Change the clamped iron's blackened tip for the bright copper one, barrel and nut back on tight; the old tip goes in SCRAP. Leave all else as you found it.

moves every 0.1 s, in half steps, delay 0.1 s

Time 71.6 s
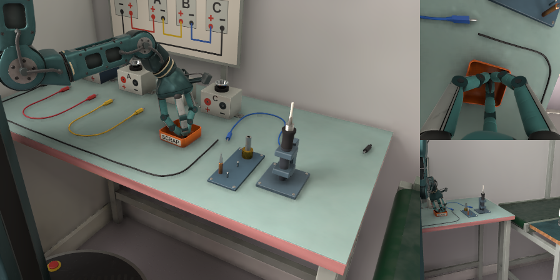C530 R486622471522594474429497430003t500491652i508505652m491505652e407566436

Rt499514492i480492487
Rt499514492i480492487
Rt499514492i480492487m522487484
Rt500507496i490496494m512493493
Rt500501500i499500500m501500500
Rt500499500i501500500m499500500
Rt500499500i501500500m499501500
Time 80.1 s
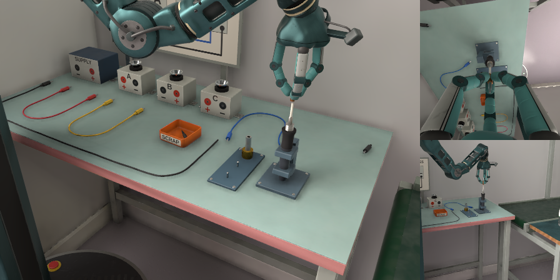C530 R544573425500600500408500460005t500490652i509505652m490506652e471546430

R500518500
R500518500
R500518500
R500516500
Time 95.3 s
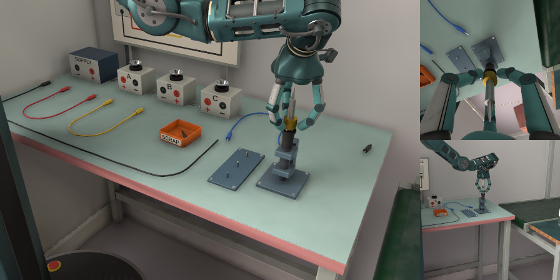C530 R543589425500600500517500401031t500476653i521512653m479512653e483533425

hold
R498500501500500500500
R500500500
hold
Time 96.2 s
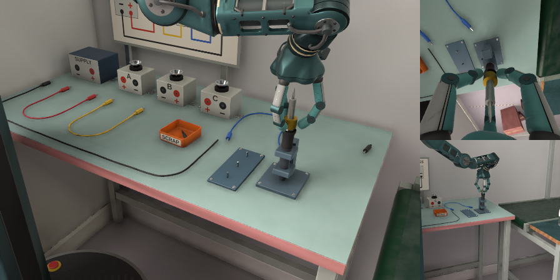C530 R544589425500600500527500404030t500476653i520512653m480512653e484530425

R499500498500518500500t500505500i495497500m505497500
R500500500500534500500t500505499i499499499m501499499
R500502500500566500500t500503499i495497498m505497498
R500502500500594500500t500506497i491495495m509495495
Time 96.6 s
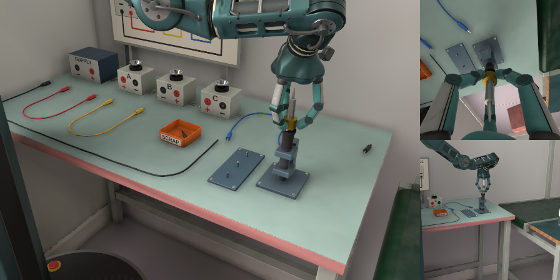C530 R544589425500600500513500401023t500481653i517510653m483510653e482533425

R497500499500608500500m509495496
R498500501500612500500
R498500501500612500500i492496497
R498500501499612498500
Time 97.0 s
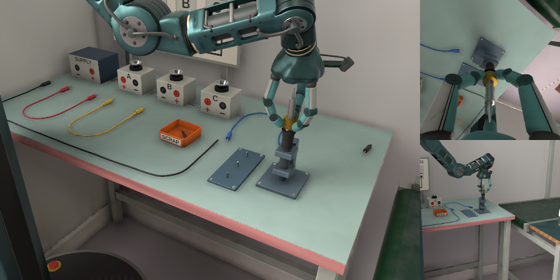C530 R544589425499600500433499426021t500481652i516509653m483510653e469548429

R498500501499612498500
R498500501500604500500
R501500502500566500500
hold
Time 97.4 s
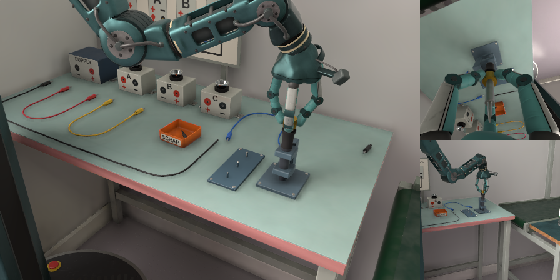C530 R544589425500600501400500493021t500481652i516509653m483510653e464552434

hold
hold
hold
hold
R499500503
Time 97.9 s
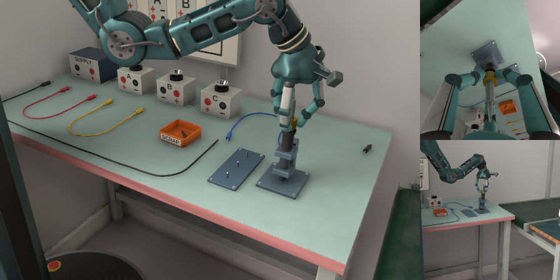C530 R544589425500600500400500497021t500481652i516509653m484509653e464552435

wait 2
R499500503500498500500t500503499i496497498m503498499
R499500503500494500500t500499500i499500500m500500501
R498500501500482500500i501500500m499501500
R498500501500468500500t500498500i501501500m499501500
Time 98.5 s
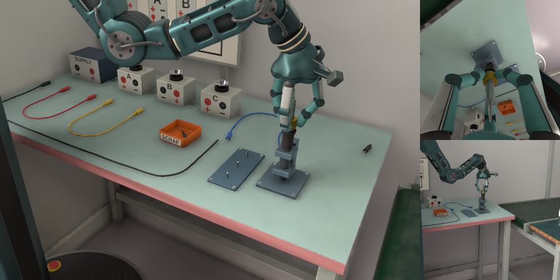C530 R544589425500600500400500495022t500480653i517510653m483510653e464552435

R498502501500436500500i502501499m498501499
R500502500501406502500t500498500i502501500m497502500
R502500499500392500500t500498500i502501500
R503498497500388500500i501501500
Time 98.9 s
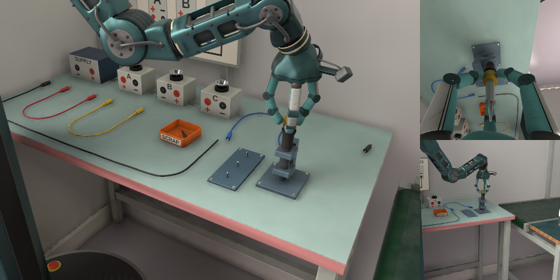C530 R543590425499600500418499443028t500478653i520511653m481511653e468548430

R501500497500388500500
R502498499502388499500
R503498501502390499500
R500498500500398500500
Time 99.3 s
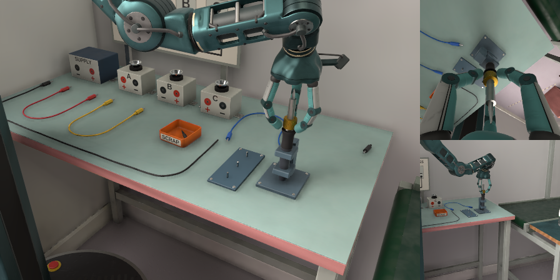C530 R543590425500600500477500403031t500476653i521512653m480512653e476540426

R499500503500434500500i500500499
R501500502
R500500500500496500500
hold
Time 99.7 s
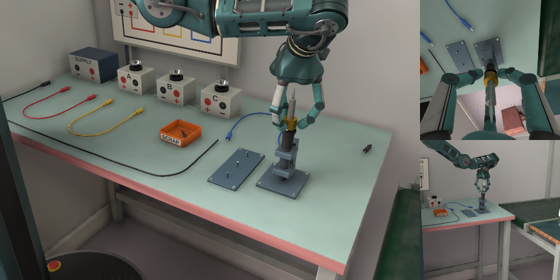C530 R543590425500600500526500404030t500476653i520512652m480512653e484531425

hold
hold
hold
R502500499
R501500497
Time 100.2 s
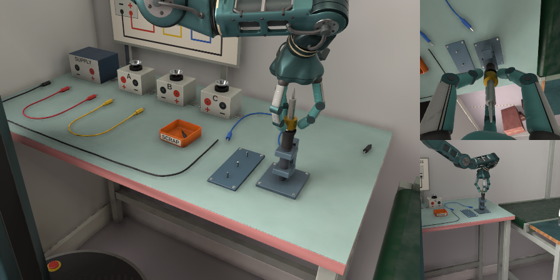C530 R543590425500600500527500404031t500476653i521512652m480512653e484531425

R501500497
hold
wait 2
R500500500500504500500t500506499i496498500m505497499
R500500500500508500500
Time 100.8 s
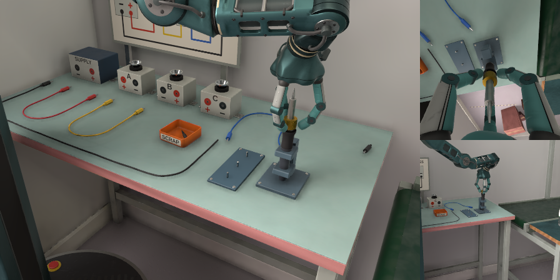C530 R544590425500600500526500403030t500476653i521512652m480512653e484530425

R500500500500518500500t500505500i496498500m505497500
R500500500500532500500t500499500i496498500m499500500
R500500500500564500500t500501500i499500500m501499500
R500500500500594500500t500505498i496497498m506497497
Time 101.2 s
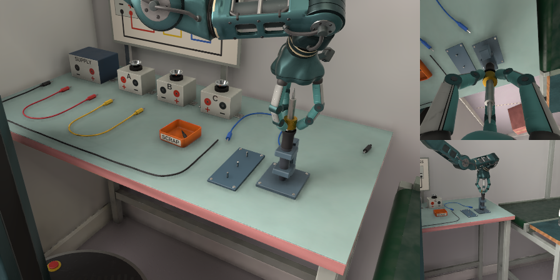C530 R544589425500600500507500400024t500479653i517510653m482510653e480536425

R498502501500608500500t500508497i494497497m509495496
R498500501500612500500t500507497
R498500501500612500500
R498500501500610500500
